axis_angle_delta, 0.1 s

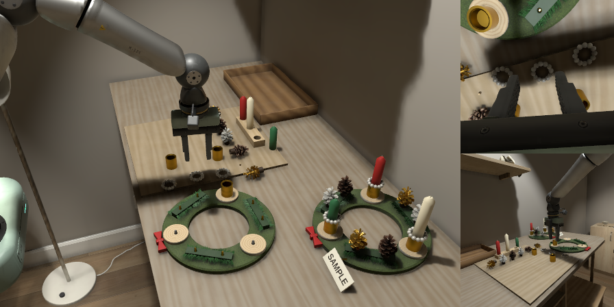R 576 50 986, 0 0 -100, -98 20 0, 43. Camera 387 -767 1572, 26 78 -57, 94 -33 -1

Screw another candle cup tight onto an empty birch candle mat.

position: -1.1 1.9 0.0; rotation: 0.00 0.00 1.00 18.2
